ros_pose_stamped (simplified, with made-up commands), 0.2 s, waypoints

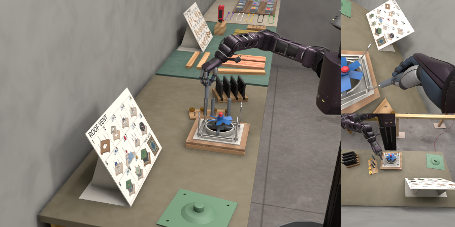R 574 -161 227, 9 -2 -100, 92 38 8, 6, tips 13 31 104, 19 45 105, 5 53 108, -8 34 56, -18 33 50. Base. Camera 798 1691 951, -3 -90 -43, -100 2 2
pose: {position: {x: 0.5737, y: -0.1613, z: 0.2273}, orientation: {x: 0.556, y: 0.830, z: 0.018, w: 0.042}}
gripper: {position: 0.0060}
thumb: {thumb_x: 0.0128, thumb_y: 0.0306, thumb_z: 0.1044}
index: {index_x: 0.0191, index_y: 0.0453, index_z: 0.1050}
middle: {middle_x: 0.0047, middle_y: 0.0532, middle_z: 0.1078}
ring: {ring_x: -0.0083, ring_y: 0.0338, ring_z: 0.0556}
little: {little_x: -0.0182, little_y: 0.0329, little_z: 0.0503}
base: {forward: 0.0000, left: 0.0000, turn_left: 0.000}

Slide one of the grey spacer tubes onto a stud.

pose: {position: {x: 0.5742, y: -0.1614, z: 0.1839}, orientation: {x: 0.557, y: 0.830, z: 0.016, w: 0.039}}
gripper: {position: 0.0000}
thumb: {thumb_x: 0.0105, thumb_y: 0.0317, thumb_z: 0.1046}
index: {index_x: 0.0191, index_y: 0.0463, index_z: 0.1060}
middle: {middle_x: 0.0046, middle_y: 0.0402, middle_z: 0.1026}
ring: {ring_x: -0.0083, ring_y: 0.0338, ring_z: 0.0557}
little: {little_x: -0.0180, little_y: 0.0329, little_z: 0.0504}
base: {forward: 0.0001, left: 0.0002, turn_left: 0.000}
